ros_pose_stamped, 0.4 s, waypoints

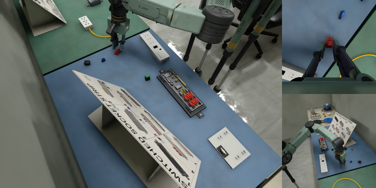R 698 -117 41, 14 -4 -99, 50 -86 10, 24. Base. Camera 936 479 632, -26 -44 -86, -84 54 -2
pose: {position: {x: 0.6981, y: -0.1170, z: 0.0409}, orientation: {x: 0.962, y: 0.263, z: 0.064, w: 0.037}}
gripper: {position: 0.0242}
base: {forward: 0.0000, left: 0.0000, turn_left: 0.000}

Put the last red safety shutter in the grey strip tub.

pose: {position: {x: 0.7092, y: -0.1175, z: 0.0237}, orientation: {x: 0.965, y: 0.264, z: -0.002, w: 0.001}}
base: {forward: 0.0001, left: 0.0000, turn_left: 0.000}
